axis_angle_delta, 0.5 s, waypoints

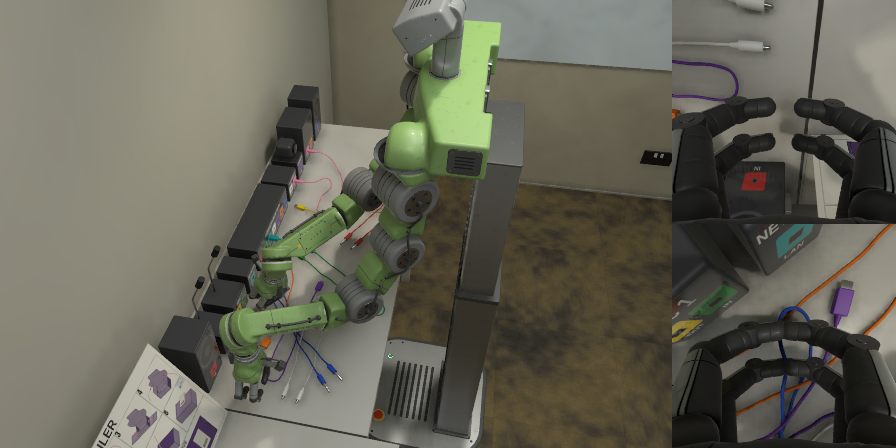R 474 161 883, 28 -19 -94, -57 -82 -1, 0, tips 19 -4 131, 18 5 132, -18 6 129, -18 -5 129. L 398 471 923, 0 0 -100, -1 100 0, 14, tips 18 15 131, 18 -15 130, -18 -15 131, -18 15 131. Base. Camera -36 1173 2249, 20 -69 -70, -97 -24 -4

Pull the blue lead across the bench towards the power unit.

right position: -0.5 -0.2 0.7; rotation: 0.28 0.14 -0.95 6.4; thumb: 0.0 1.7 -1.4; index: 0.0 -2.7 -2.2; middle: 0.0 -2.4 -1.8; ring: 0.0 2.4 -1.8
left position: 0.0 0.0 0.0; rotation: 0.96 -0.25 0.09 0.1; gripper: 1.5; thumb: 0.0 0.0 0.0; index: 0.0 -0.1 0.0; middle: 0.0 0.0 0.0; ring: 0.0 0.1 0.0
base: 0.0 0.0 0.0
